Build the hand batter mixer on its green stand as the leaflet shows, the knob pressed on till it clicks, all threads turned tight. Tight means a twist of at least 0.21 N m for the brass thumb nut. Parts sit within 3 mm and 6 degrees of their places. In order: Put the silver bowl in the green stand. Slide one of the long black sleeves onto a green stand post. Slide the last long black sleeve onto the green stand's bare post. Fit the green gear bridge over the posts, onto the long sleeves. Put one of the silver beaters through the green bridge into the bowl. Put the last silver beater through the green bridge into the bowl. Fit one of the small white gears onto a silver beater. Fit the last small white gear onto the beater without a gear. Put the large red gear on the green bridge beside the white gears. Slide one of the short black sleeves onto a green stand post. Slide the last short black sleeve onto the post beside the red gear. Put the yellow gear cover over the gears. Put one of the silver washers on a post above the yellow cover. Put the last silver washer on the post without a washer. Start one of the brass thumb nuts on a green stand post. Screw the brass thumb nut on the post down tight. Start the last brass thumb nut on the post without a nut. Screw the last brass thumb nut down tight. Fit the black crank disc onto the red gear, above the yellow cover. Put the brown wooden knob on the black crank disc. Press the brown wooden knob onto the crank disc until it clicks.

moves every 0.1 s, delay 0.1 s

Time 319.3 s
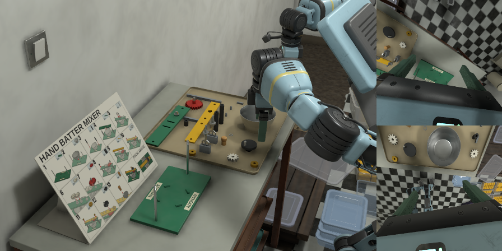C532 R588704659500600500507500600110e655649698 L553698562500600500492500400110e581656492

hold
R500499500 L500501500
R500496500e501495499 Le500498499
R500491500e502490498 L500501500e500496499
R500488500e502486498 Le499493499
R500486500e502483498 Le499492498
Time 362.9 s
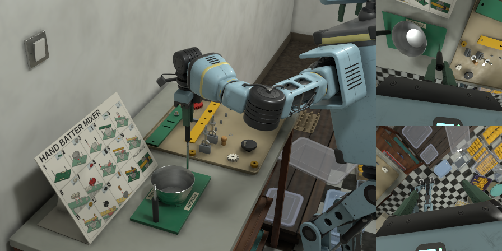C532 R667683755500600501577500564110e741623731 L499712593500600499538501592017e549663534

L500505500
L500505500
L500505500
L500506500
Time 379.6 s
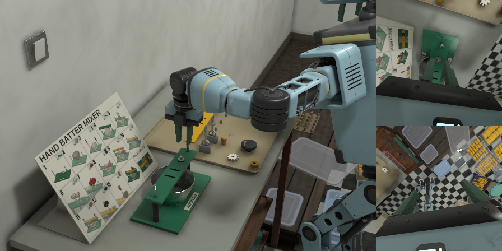C532 R667683755500600501577500564110e741622730 L497725587498600498592501461024e552663531

L524500556
L523501555500501500500
L523502555
L522504552
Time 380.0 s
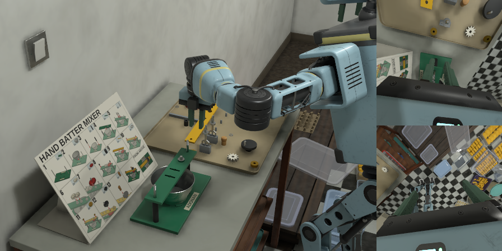C532 R667683755500600501577499564110e741622731 L508725611499600498591501460024e542667540

L519507547
L514515533500501499500
L508521518
L503518506
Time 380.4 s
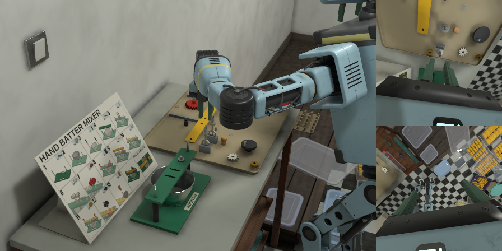C532 R667683755500600501577500564110e741622730 L515730628499600498591500459024e533674553

L500511501
hold
L500501500
hold
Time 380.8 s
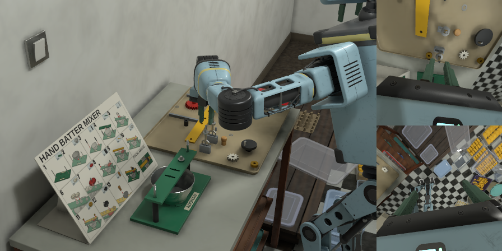C532 R667683755500600501577500564110e741622730 L516734629500600498591500459024e532676554

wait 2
L500507499501499501500
L500514499502498501500
L500519499502499500500
L500519500
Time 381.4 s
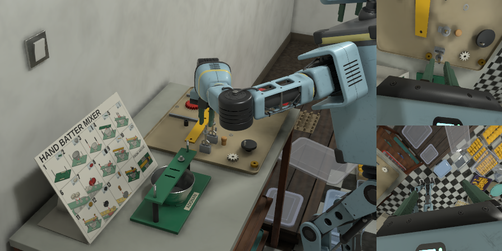C532 R667683755500600501577500564110e741622731 L516736629499600499592501460024e533676553

L499515500
L499509500
L500504500
hold
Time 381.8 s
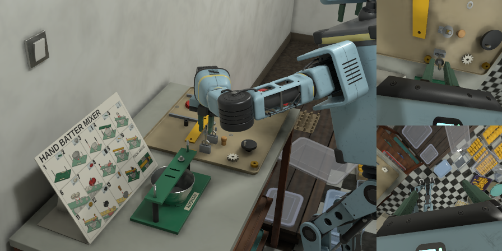C532 R667683755500600501577500564110e741622731 L515743628499600501592501460024e533677553

hold
L500500500500500500476
hold
hold
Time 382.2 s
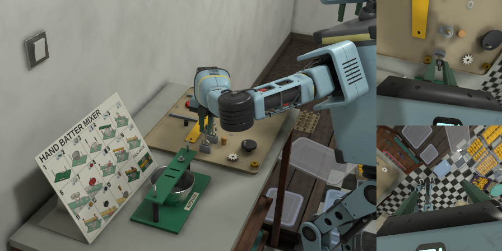C532 R667683755500600501577500564110e741622731 L516744628499600501592501460011e533677553

hold
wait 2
L500487500
L500472499
L495457495
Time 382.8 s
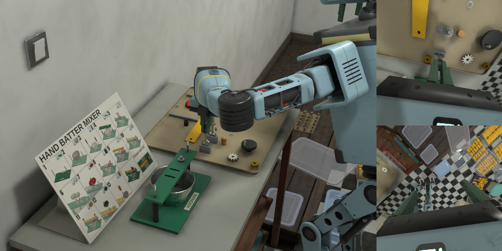C532 R667683755500600501577500564110e741622731 L515742628499600501592501460007e533677553

L488451488
L474461474
L461477462
L454486456
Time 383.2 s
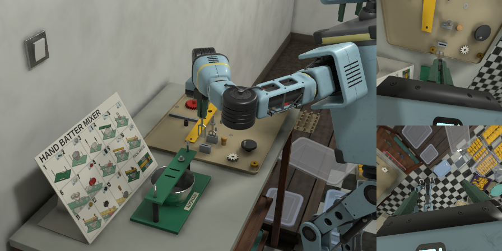C532 R667683755500600501577500564110e741622730 L510724623499600501592501460007e535672549

L454488455500499500500
L457488454e506496491
L461487451e506499491
L472485446
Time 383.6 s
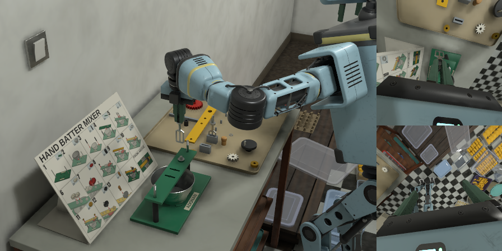C532 R667683755500600501577500564110e741623730 L492718606500600501592501461007e539669544

L483483441
L497483438
L507484439499499500500
L511487445e528491477
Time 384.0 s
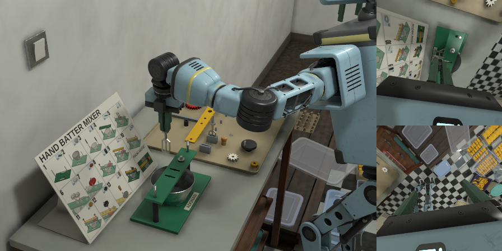C532 R667683755500600501577500564110e741623730 L481712582499600501592501461007e546665536

L510493454e523496482
L506506472
L503515489
L500515499
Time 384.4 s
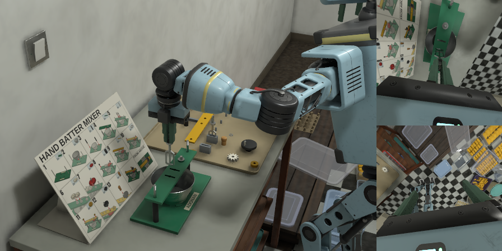C532 R667683755500600501577500564110e741623730 L486708559499600500592501462007e556662528

L500509500
hold
hold
hold
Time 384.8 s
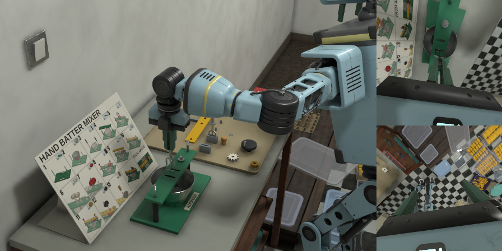C532 R667683755500600501577500564110e741623731 L486713559500600500592500462007e557662528

hold
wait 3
L498508500
L497514500500501500500
L498511500
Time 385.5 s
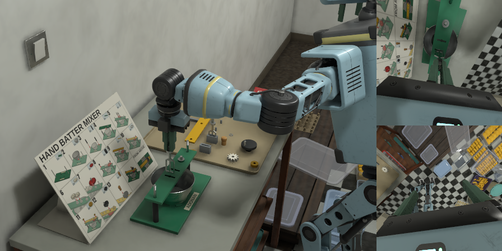C532 R667683755500600501577500564110e741623731 L485715559500600500592500462007e556662528

hold
hold
hold
L500500500
L500501500
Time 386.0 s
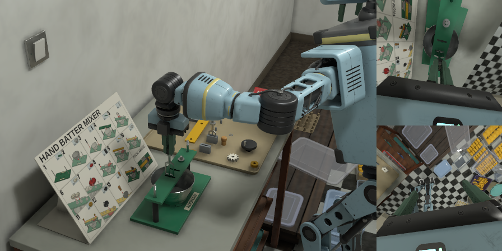C532 R667683755500600501577500564110e741623730 L485717559500600500592500461007e556663528

L500503500
L501504500
L500504500
L500504500
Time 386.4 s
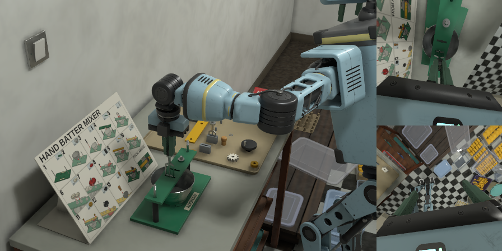C532 R667683755500600501577500564110e741623731 L485718559500600500592500461007e556663528

L500504500
hold
hold
hold
L500510500
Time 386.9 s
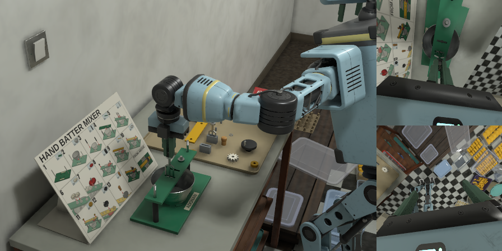C532 R667683755500600501577500564110e741623731 L485719559500600500592500461007e556663528

L500522500
L500528501
L499528501
L500524500
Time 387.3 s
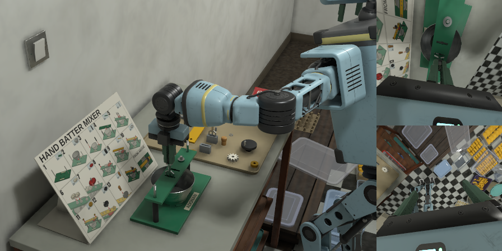C532 R667683755500600501577500564110e741623731 L485726559500600500592500461007e556663528

L500519500
L500515500e500504500
L500513500e500504500
L500508500e500502500
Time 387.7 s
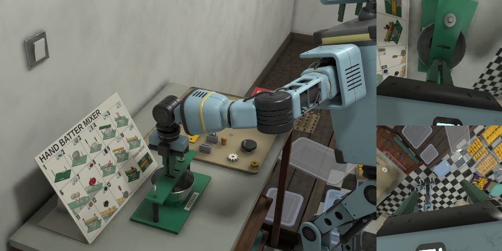C532 R667683755500600501577500564110e741623730 L485736559500600500592500461007e554664529

hold
hold
L500500500500500500511
hold
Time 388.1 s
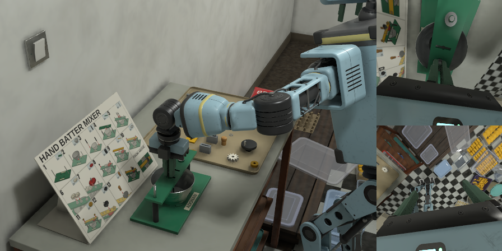C532 R667683755500600501577500564110e741623730 L485738559499600500592500461007e554665529

hold
hold
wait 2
L500488500
L500474501
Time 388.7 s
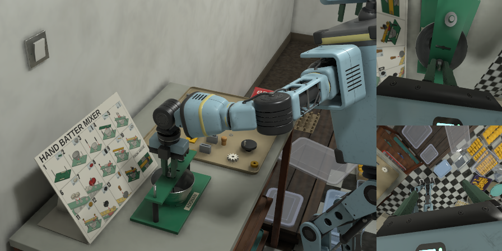C532 R667683755500600501577500564110e741623731 L485738559499600500592500461018e554665529

L504462509
L509460521500500500506
L516475537e500501500
L522494551e494504504
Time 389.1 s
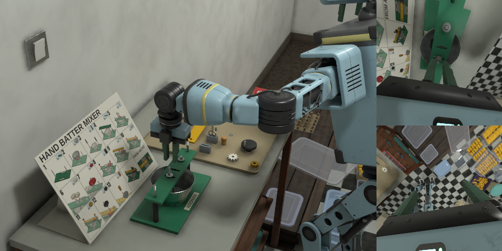C532 R667683755500600501577500564110e741623730 L487724563499600500592501461020e556662528

L524505559e487506509
L525507559
L525506559500501499500
L525506558
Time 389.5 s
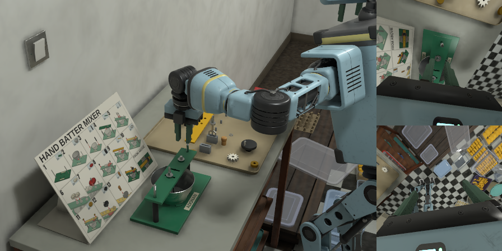C532 R667683755500600501577500564110e741622730 L497723587499600500592501461024e551664531

L524506559500500500500
L524507559
L525506559
L525506558
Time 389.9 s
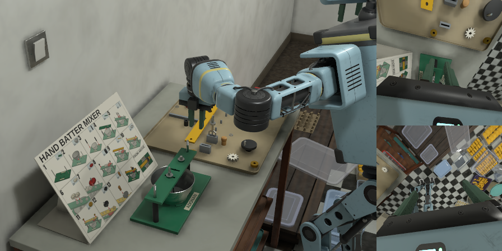C532 R667683755500600501577499564110e741623730 L507726609499600499592501460024e540669542

L524506556
L522506553e476515545
L518508543
L512510531500501500500
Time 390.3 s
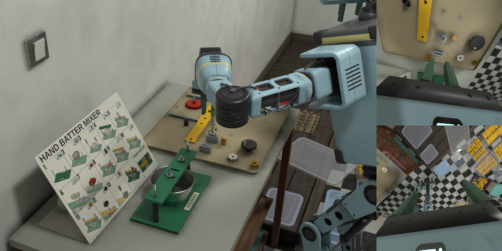C532 R667683755500600501577499564110e741623730 L519729636500600499592500461024e529677560

L507510516
L503509505
L500505500
hold
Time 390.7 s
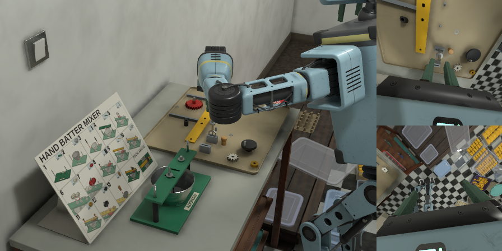C532 R667683755500600501577500564110e741623730 L523733645500600499592500460024e526680568

hold
hold
hold
L500508500500499500500
L500516500501499500500
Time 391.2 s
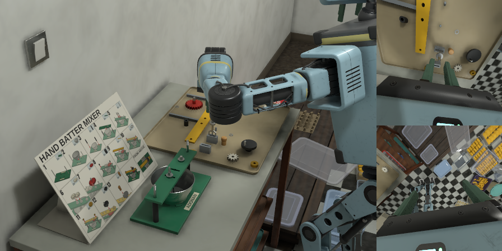C532 R667683755500600501577500564110e741623730 L522733644500600499592500460024e526680568

L500521500
L500520500
L500515500
L500509500
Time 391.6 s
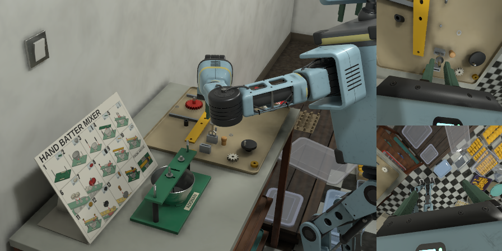C532 R667683755500600501577500564110e741623730 L523741645500600500592500461024e526682567

L500504500
hold
L500500500
L500500500500500500476
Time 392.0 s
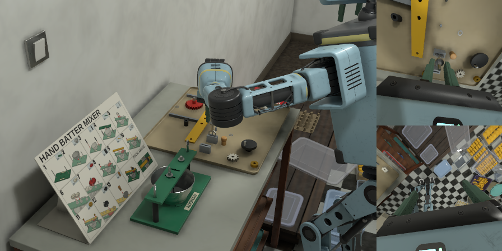C532 R667683755500600501577500564110e741623730 L523743644500600500592501461024e527682567

hold
hold
hold
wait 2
L500488500
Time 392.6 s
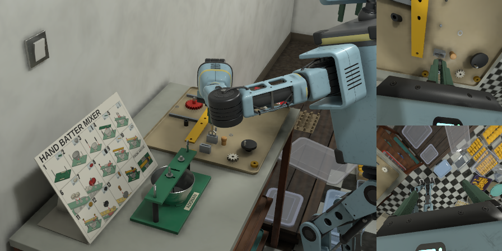C532 R667683755500600501577500564110e741623730 L523743644500600500592500461007e527682567

L500474499
L496459496
L490452491
L476461478
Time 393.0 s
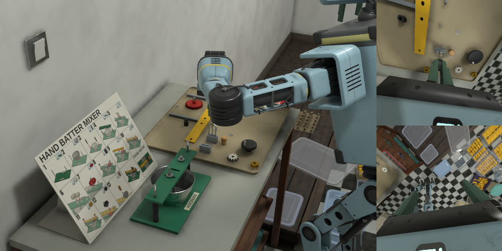C532 R667683755500600501577500564110e741623730 L522736644500600500592501461007e527680566

L464477465
L457486458
L455488457
L457489457500499500500
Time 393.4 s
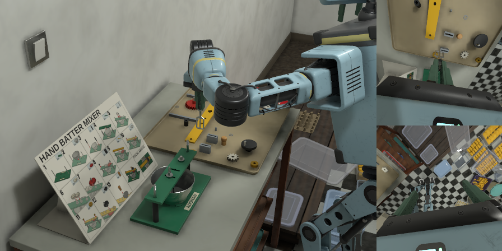C532 R667683755500600501577500564110e741623731 L510722633500600500592500461007e530675557

L459488455
L466488450
L474487446
L485486443
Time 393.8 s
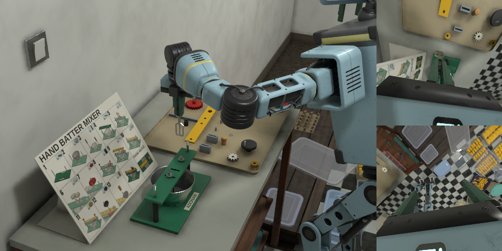C532 R667683755500600501577500564110e741623731 L490716611500600500592500461007e535672549

L494485440
L502485440e528491470
L506487441e529494472
L508492448500499500500
